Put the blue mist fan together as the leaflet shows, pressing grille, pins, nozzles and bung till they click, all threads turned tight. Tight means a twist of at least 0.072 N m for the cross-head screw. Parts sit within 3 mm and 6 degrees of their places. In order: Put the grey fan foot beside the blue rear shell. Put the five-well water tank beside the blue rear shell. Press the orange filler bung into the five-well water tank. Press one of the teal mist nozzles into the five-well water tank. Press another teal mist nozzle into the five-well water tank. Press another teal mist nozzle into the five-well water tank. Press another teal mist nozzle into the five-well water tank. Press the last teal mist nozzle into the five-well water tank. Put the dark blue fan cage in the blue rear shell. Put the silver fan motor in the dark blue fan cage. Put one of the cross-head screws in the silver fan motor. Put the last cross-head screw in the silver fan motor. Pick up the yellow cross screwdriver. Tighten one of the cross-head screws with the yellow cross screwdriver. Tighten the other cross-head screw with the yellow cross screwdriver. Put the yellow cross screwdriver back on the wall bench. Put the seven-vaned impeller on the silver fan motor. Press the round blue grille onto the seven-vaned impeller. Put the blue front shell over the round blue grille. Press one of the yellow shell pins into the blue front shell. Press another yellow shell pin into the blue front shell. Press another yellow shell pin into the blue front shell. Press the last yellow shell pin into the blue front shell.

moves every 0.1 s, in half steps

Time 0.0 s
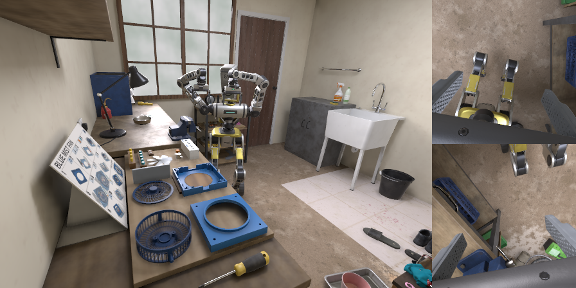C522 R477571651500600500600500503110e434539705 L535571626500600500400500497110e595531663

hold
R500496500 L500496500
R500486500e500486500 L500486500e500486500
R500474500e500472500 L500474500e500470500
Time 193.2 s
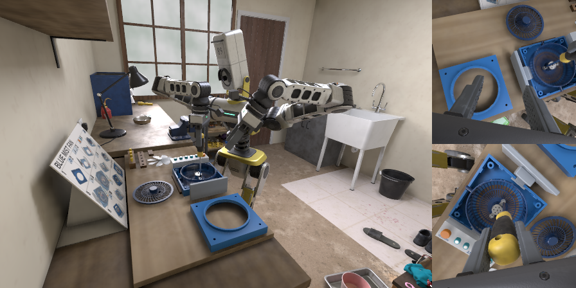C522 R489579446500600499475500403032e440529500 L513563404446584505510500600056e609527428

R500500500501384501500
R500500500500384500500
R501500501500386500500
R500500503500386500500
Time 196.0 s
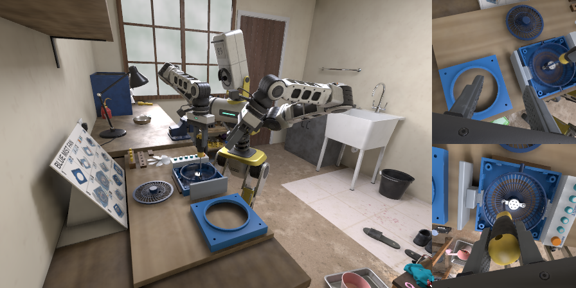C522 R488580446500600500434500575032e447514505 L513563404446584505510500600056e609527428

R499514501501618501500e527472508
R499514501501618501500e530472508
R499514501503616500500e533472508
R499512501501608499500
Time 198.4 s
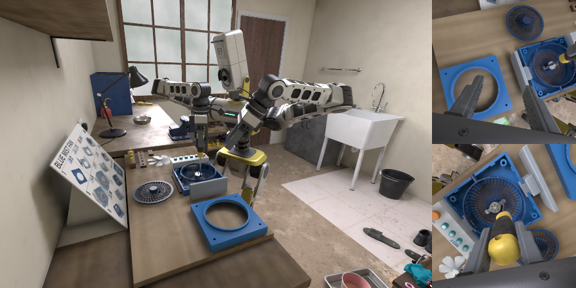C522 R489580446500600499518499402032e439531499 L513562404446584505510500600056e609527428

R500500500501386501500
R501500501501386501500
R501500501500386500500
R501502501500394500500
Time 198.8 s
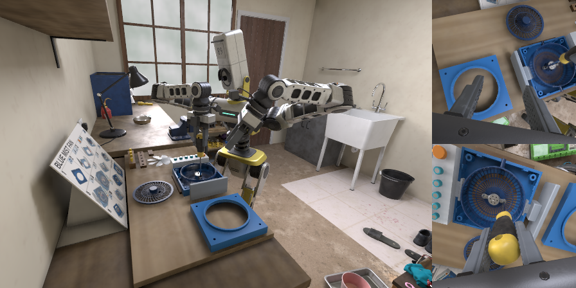C522 R489580447500600500586500448032e438536497 L513563404446584505510500600056e609527428

R500508500500432500500
R500514500
hold
R499514499
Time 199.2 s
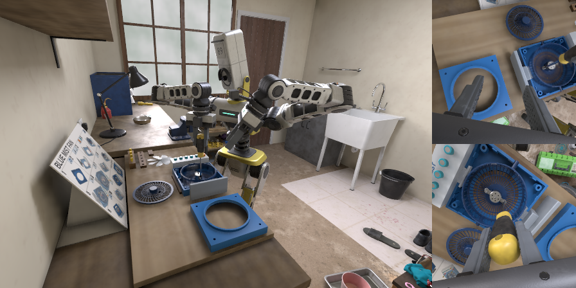C522 R489580447500600499594500467032e438538496 L513562404446584505510500600056e609527428

hold
hold
R499514499500548500500e499492504
R499514499500596500500e502482507
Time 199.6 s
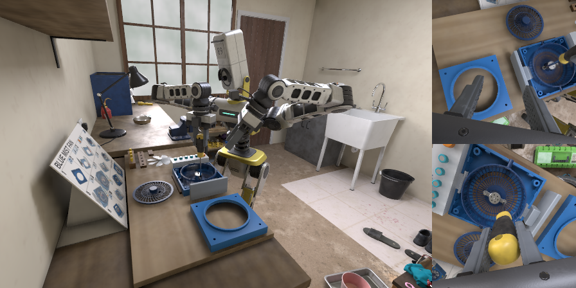C522 R489580447500600500584500446032e438537497 L513563404446584505510500600056e609527428

R500514497500616500500e502482507
R500514497500616500500e503484505
R499514499500616500500e502484507
R499514499500618500500e502484507
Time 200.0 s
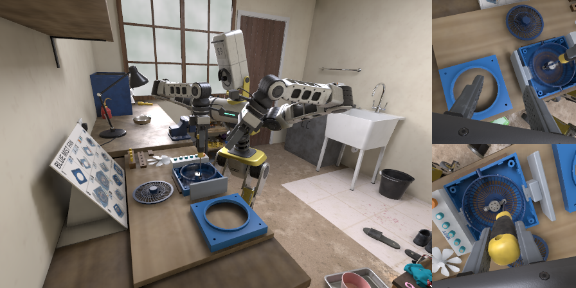C522 R489580446500600500526500403032e439532498 L513563404446584505510500600056e609527428

R499514499500618500500e505480507
R499514499500618500500
R499514499500618500500
R499514499500616500500
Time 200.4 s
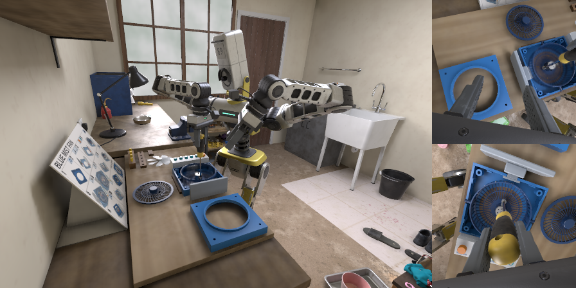C522 R489580446500600500435500424032e440528500 L513563404446584505510500600056e609527428

R499514499501616501500
R497514500501618501500e510474509
R497514500500618500500e512472511
R497514500500618500500e513474509
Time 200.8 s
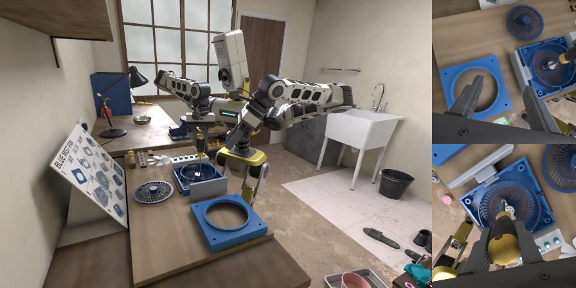C522 R488580446500600500400500500032e443522502 L513563404446584505510500600056e609527428

R499514501501616501500e516474509
R499512501501616501500e519472509
R499512501501618501500e519472509
R499512501501618501500e522472509
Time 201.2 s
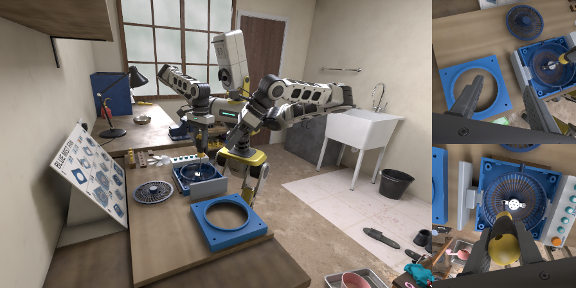C522 R488581446500600500427500568032e446516504 L513562404446584505510500600056e609527428

R499512501501616501500e525470508
R499512501501616501500e527470508
R499512501501618501500e530472508
R499512501501610501500e532474509
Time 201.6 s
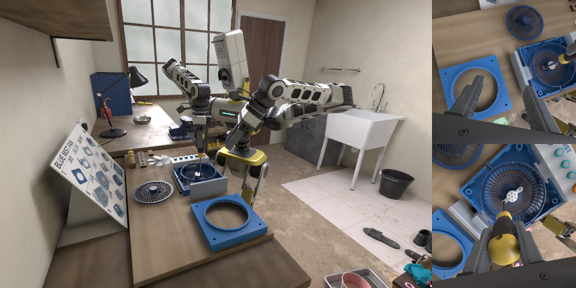C522 R488581447500600500513500599032e452509507 L513563404446584505510500600056e609527428

R499504501501570501500
R500496500501520501500
R499494501500460500500
R500494500500412500500
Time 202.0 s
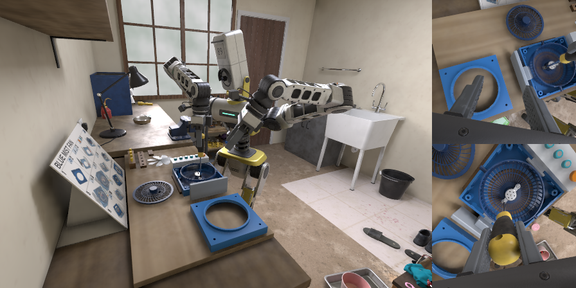C522 R488580447500600500510500600032e453508507 L513563404446584505510500600056e609527428

R499498499500390500500
R499500499500386500500
R499500499500386500500
R500500500500386500500
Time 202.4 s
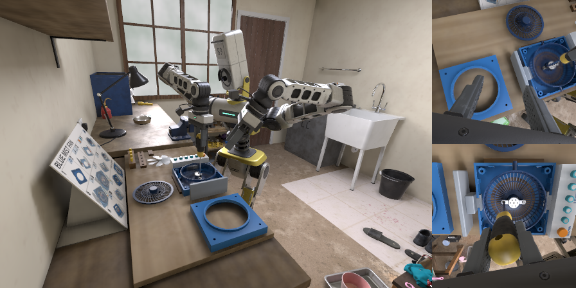C522 R488580446500600500432500573032e447515505 L513563404446584505510500600056e609527428

R501500499500386500500e482526490
R501502499500386500500
R501500499500386500500
R500500500500386500500
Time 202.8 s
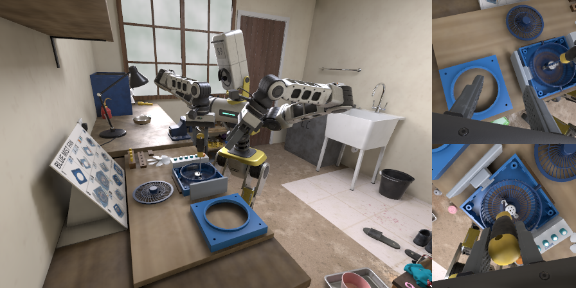C522 R488580446500600500400500496032e443521502 L513563404446584505510500600056e609527428

R500500500500386500500
R500500500501386499500e490524491
R501500499500386500500
R501500499500386500500
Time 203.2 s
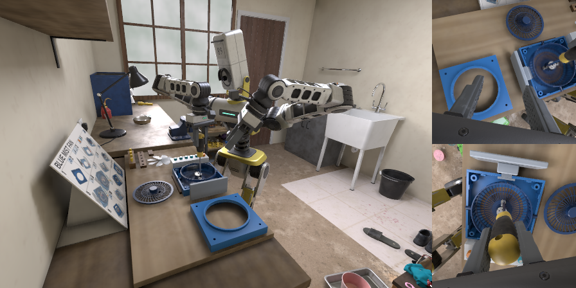C522 R488580446500600499437500422032e441527500 L513563404446584505510500600056e609527428

R501502501500386500500
R501500501500386500500
R501500501500386500500
R501500501500386500500e498518493
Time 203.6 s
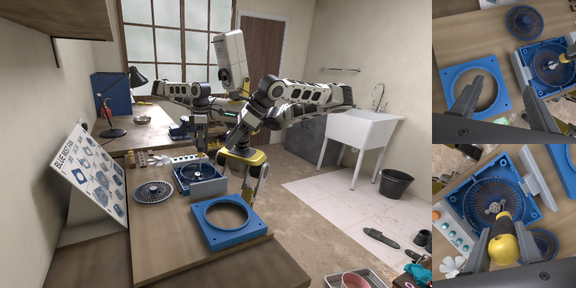C522 R489580446500600500518500402032e439533498 L513563404446584505510500600056e609527428

R501502501500384500500
R500500500500384500500
R500500500500386500500
R500502500500394500500
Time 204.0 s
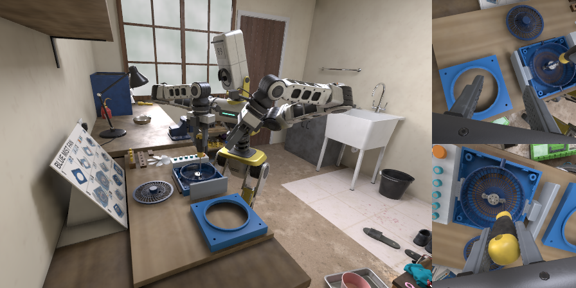C522 R489580446500600500586500448032e438537497 L513563404446584505510500600056e609527428

R501508501500434500500
R500514500500476500500
R500512500
hold
hold
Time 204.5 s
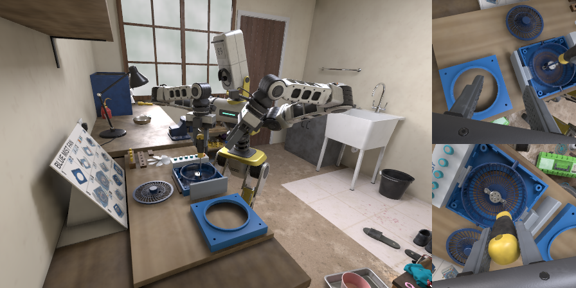C522 R489581447500600500594500467032e438539496 L513562404446584505510500600056e609527428

R499512499500548500500e499492504
R499512499500596500500e499484507
R499512499500616500500e499484507
R499512499500616500500e502482507
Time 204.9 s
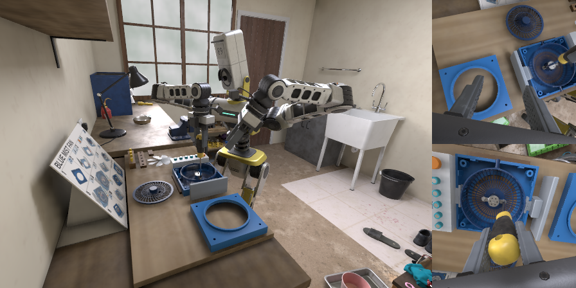C522 R489581447500600500571500430032e438536497 L513562404446584505510500600056e609527428

R499512499500616500500
R499512499500618500500
R499512499500618500500
R499512499500618500500
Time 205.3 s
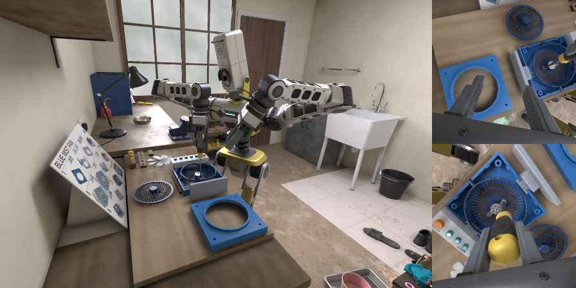C522 R489581446500600500483500401032e439532499 L513563404446584505510500600056e609527428

R499512499500618500500
R499512499500616500500e509474508
R499512499500616500500
R499512499500618500500
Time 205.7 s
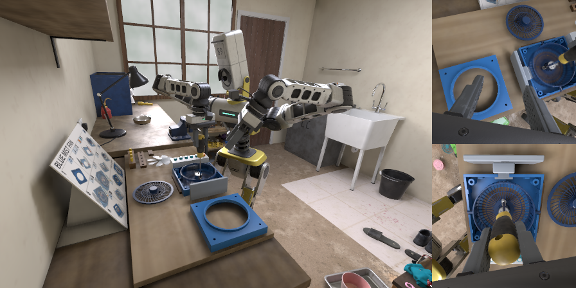C522 R488581446500600500414500448032e441526501 L513563404446584505510500600056e609527428

R497512500500618500500
R497512500500618500500
R499512501501618501500e516472509
R500512500501616501500e519470509
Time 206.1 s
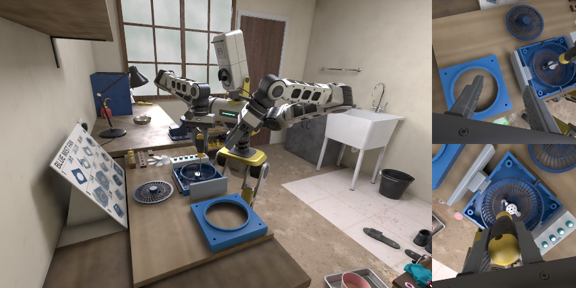C522 R488581446500600500405500531032e443521503 L513563404446584505510500600056e609527428

R499514501501616501500e519470509
R499514501500618500500
R499514501500618500500
R500514500501618501500
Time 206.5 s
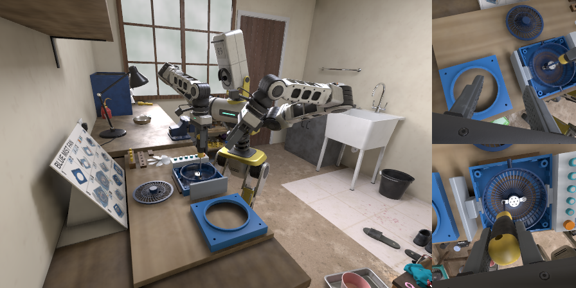C522 R488581447500600499461501592032e447514505 L513562404446584505510500600056e609527428

R500514500503618500500
R500512500501610499500
R499504501500570500500
R500496500500520500500
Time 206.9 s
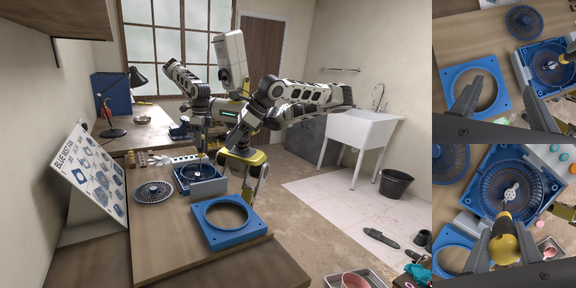C522 R488581447500600500531500595032e452509507 L513563404446584505510500600056e609527428

R499494499500462500500
R499496499500418500500
R499498499500400500500
R499500499500396500500
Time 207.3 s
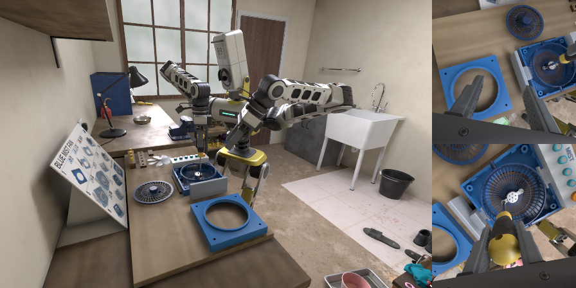C522 R488580446500600500483500599032e449513506 L513563404446584505510500600056e609527428

R500500500500396500500e483522493
R500500500500396500500
R500500500500396500500
R500502500500396500500
